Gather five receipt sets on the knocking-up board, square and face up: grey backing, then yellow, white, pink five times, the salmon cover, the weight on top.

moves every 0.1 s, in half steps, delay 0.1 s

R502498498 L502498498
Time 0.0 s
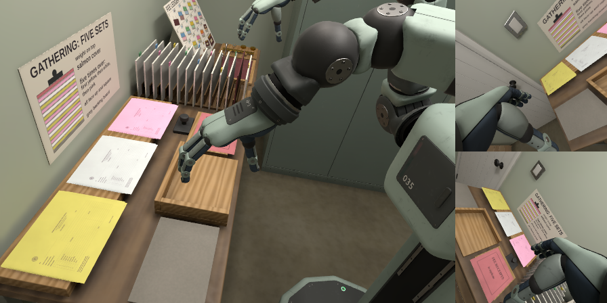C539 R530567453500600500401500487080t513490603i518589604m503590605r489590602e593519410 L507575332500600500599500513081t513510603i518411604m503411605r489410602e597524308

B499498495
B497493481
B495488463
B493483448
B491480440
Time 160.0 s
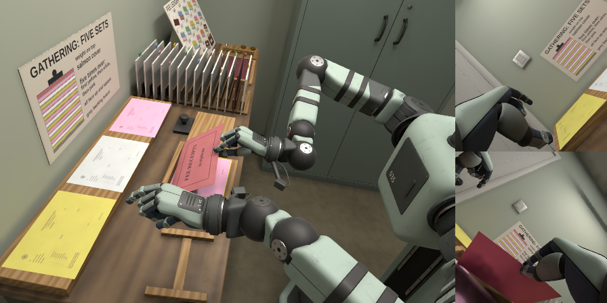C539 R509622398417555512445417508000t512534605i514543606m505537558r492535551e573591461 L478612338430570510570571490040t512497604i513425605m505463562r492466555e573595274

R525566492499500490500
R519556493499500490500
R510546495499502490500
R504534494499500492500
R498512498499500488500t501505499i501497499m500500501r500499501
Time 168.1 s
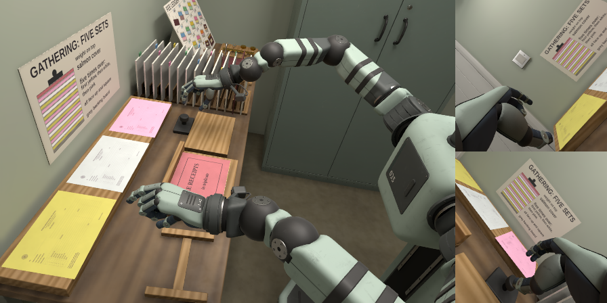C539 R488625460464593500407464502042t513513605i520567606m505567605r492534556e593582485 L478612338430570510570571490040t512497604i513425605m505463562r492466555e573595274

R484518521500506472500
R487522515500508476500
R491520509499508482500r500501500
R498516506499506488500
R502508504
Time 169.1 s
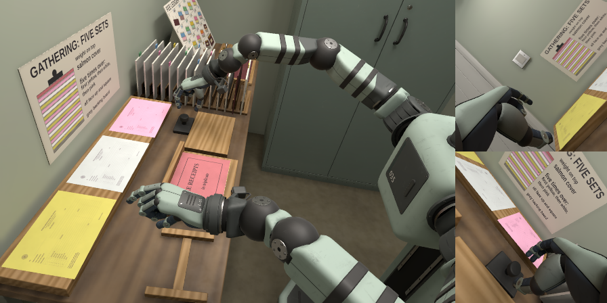C539 R484632466489599501401489510041t513512605i520566606m505566605r492534556e582580471 L478612338430570510570571490040t512497604i513425605m505463562r492466555e573595274

R488550501
R492548501t500502500i500498500m500498500
R498536502t500504500i500497500
R502524502t500508499i500495499m500496499r500500498
R504512500t500501500i500499500m500499500r500499500
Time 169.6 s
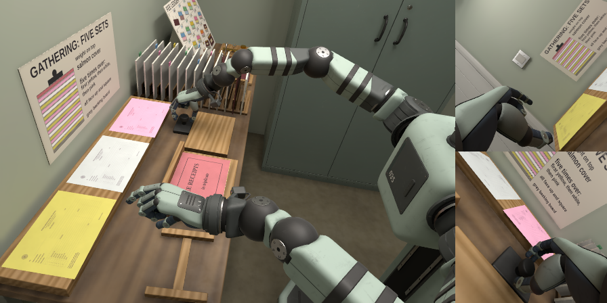C539 R481644467489599501401489511037t513514605i520564606m505564605r492534556e579586470 L477612338430570510570571490040t512497604i513425605m505463562r492466555e573595274

Ri500501500m500501500
R502498500r500500501
Rt500501500i500498500m500498500
Rt500504500m500498500
Rt501507499i500496499m500497499r500500498
Rt500503500i500497500m500498500r499500500
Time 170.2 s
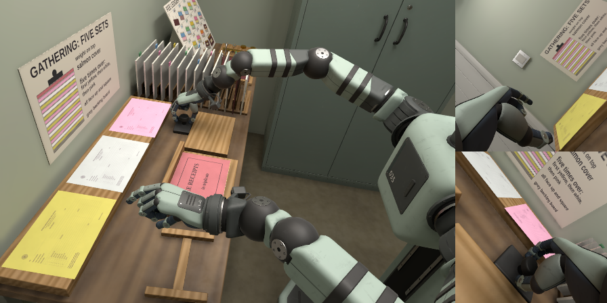C539 R481645467489599501401489511032t513517605i520562605m505563605r492534556e579587470 L478612338430570510570571490040t512497604i513425605m505463562r492466555e573595274

Rt500504500i500495500m500496500r500500501
Rt500503500r500500501
Rt500504500i500495500m500496500
Rt500499500i500495500m500496500
Ri500495500m501496500
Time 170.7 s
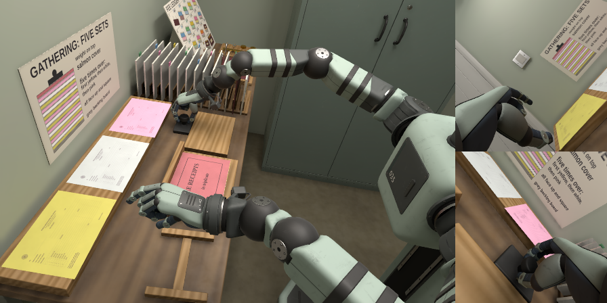C539 R481645467489599501401489511022t513522605i520555605m505558605r492534556e579587470 L478612338430570510570571490040t512497604i513425605m505463562r492466555e573595274

Ri500495500m501496500
Ri500499500m500496500
Rm500496500
Rm500495500
Rm500495500
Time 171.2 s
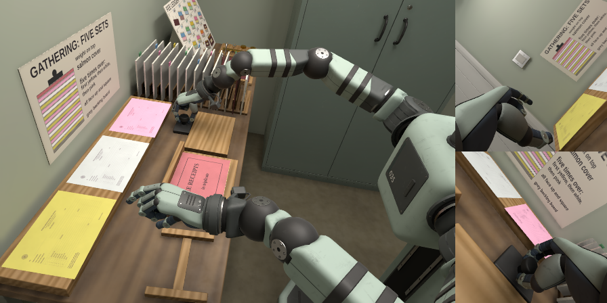C539 R481645467489599501401489511019t513520605i520553606m505551605r492534556e579587470 L478612338430570510570571490040t512497604i513425605m505463562r492466555e573595274

Rm500497500
Rt500505499i499497499m500499499r500500499
Rt500510498i499495498m500498498r500500497
Rt500508499i499495499
Rm499497499
R502490500t501506499r500500498
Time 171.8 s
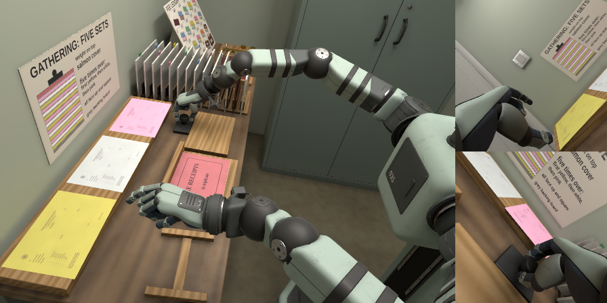C539 R481645467489599501401489511015t513523604i520551605m506549605r492534553e579587470 L478612338430570510570571490040t512497604i513425605m505463562r492466555e573595274

R502484500r500500498
R502470500t501507498i499495498r500500498
R504458498t501508498i499494498r500500498
R504446498r500500498
R504442498r500500498
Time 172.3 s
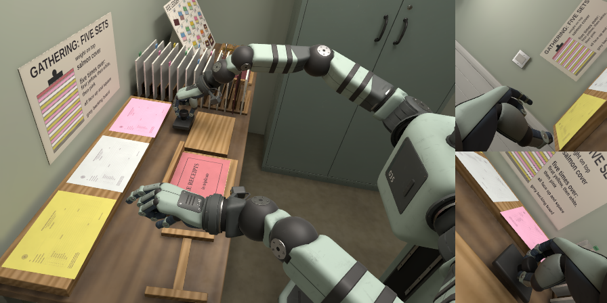C539 R481640467489599501401489511014t513523604i520552605m505548605r492534550e579585470 L477612338430570510570571490040t512497604i513425605m505463562r492466555e573595274

R504458498
hold
Rr500501499
hold
R504492498
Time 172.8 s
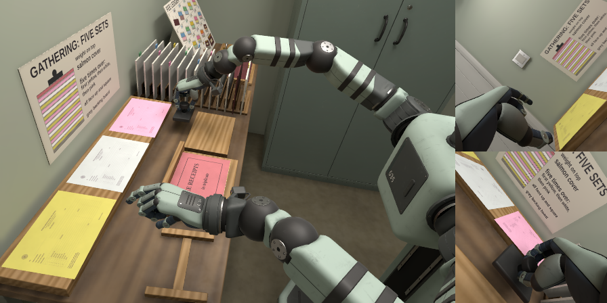C539 R481633467489599501401489511013t513523604i520552605m505547604r492534548e579581468 L477612338430570510570571490040t512497604i513425605m505463562r492466555e573595274

R507480488
R510468475r500501499e497494490
R515464455
R521468439
R524472426
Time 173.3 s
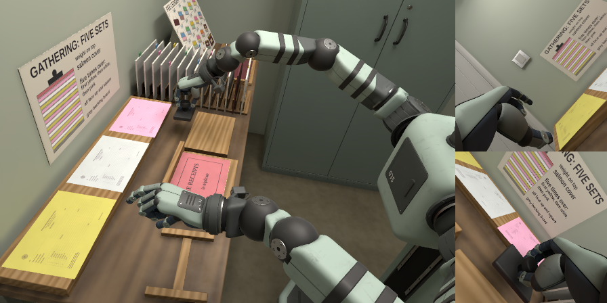C539 R482628460489599501401489511013t513524604i520552605m505547604r492536547e580579467 L477612338430570510570571490040t512497604i513425605m505463562r492466555e573595274

R526474416
R527480412500502498500
R526484414
R526488414
R527490412
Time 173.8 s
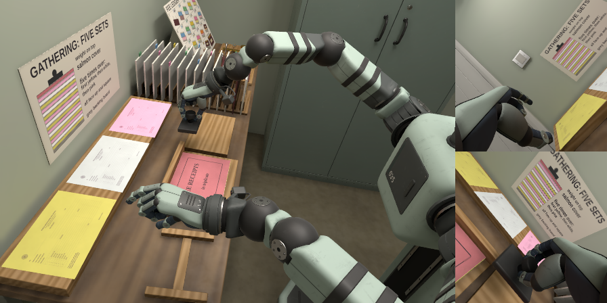C539 R488624437490599501401490512013t513524604i520552605m505547604r492536547e580573462 L477612338430570510570571490040t512497604i513425605m505463562r492466555e573595274

R526492414500502500500e485496459
R526494414
R526498414
R526502416
R524504426
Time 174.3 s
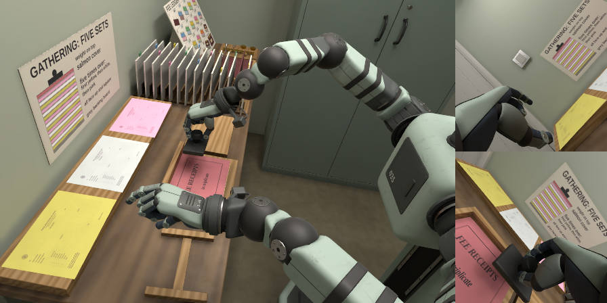C539 R494623413490600501401490513013t513524604i520552605m505547604r492536547e577570451 L477612338430570510570571490040t512497604i513425605m505463562r492466555e573595274

R521508437500502502500
R518514451
R513522465
R507532480
R504538496
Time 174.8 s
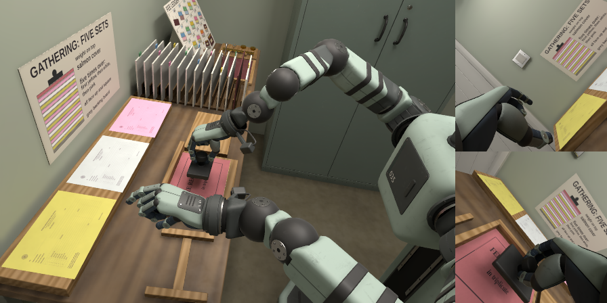C539 R498629398489599502402489514013t513524604i520552605m505547604r492536547e574571440 L477612338430570510570571490040t512497604i513425605m505463562r492466555e573595274

R504534502
R504528504e488526503
R504520502e490522501
R504516502
R504508502
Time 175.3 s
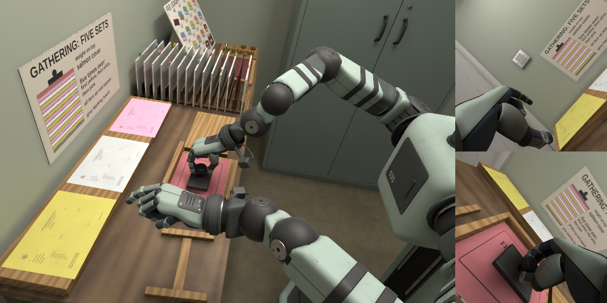C539 R498638398489599502402489514013t513524604i520552605m505547604r492536547e572576441 L477612338430570510570571490040t512497604i513425605m505463562r492466555e573595274

R504506502t500506499
hold
Rt500507499i499493498m500498499
hold
hold
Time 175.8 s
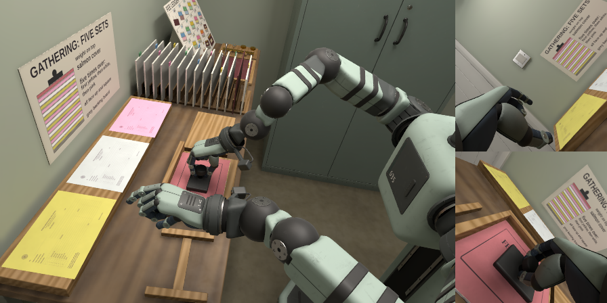C539 R498639398489599502402489514012t512524604i520551605m505547604r492536547e571577441 L478612338430570510570571490040t512497604i513425605m505463562r492466555e573595274

R502502500t500503499i500497499m500499499
Rt500500499i500501500m500499500
Rt500499500m500501500
Ri499501500
Rt500498501i500501500m500501500
Ri500501500m500501500
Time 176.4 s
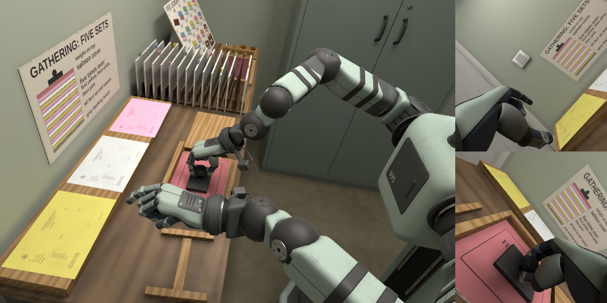C539 R498639398489599501402489514014t512524604i520553605m505549605r492536547e571577441 L478612338430570510570571490040t512497604i513425605m505463562r492466555e573595274

Rt500493501i500505500m500505500
Rt500488501i500510500m500514500r500499504
Rt500484500i500511500m500516500r500498505
Rt501484500i500507500m501510500r500498506
R504502502t501486499r500499505
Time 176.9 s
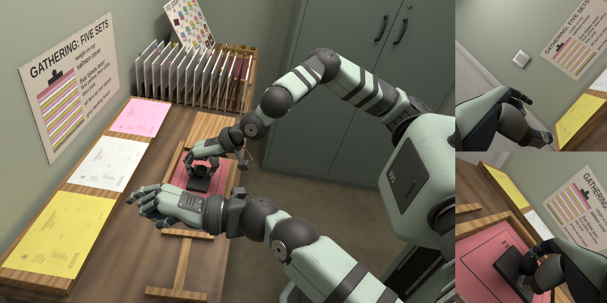C539 R498639398489599501402489514036t512515604i520563605m505563605r492534551e571577441 L478612338430570510570571490040t512497604i513425605m505463562r492466555e573595274

hold
R502492502
R502476502t500504501
R504458502t499508501
R504442502t499509501
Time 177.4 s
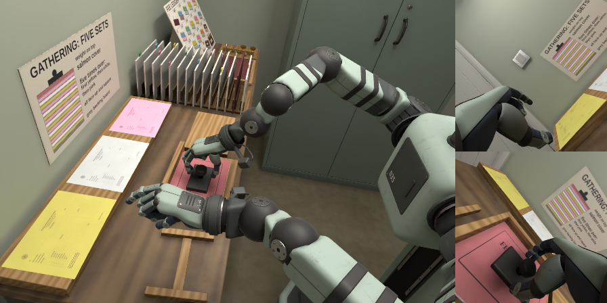C539 R498637398490599501402489514046t513506604i520564605m506565605r492534555e572576441 L477612338430570510570571490040t512497604i513425605m505463562r492466555e573595274

R506430506t500499500i500508500m500508500
R513426513t500492500i500512500m500512500
R524426532t500488500i500514500m500514500e527454516
R534430551t500490500i500510500e542444535
R544440561m500505500e547448548
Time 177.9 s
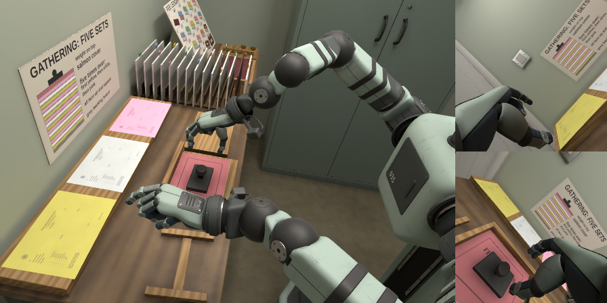C539 R501618402489599502402489514063t512502605i520577606m506577605r492534555e577566442 L477612338430570510570571490040t512497604i513425605m505463562r492466555e573595274

R544456561t500498500e542464551
R538470553e537472541
R527480540e528480528
R518488523
R509496509
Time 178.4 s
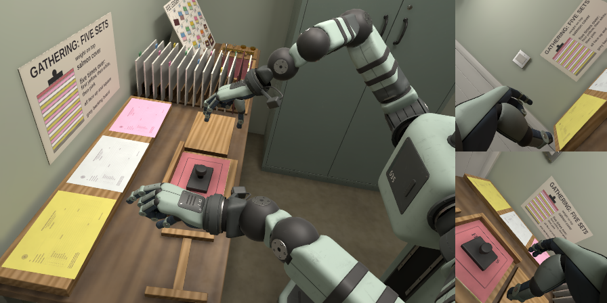C539 R511609416489599501402489514070t512498605i520581606m506580605r492534555e589556455 L478612338430570510570571490040t512497604i513425605m505463562r492466555e573595274

hold
hold
hold
hold
hold
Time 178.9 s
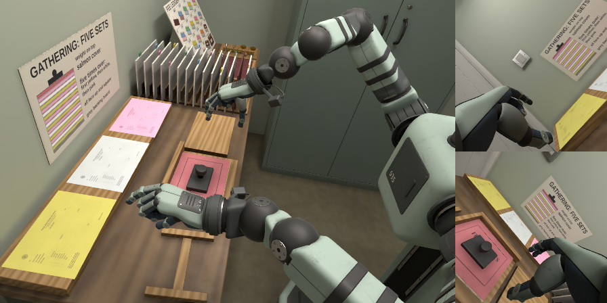C539 R511608416490599501402490514070t512498605i520581606m506580605r492534555e590555456 L478612338430570510570571490040t512497604i513425605m505463562r492466555e573595274

R502498502
hold
hold
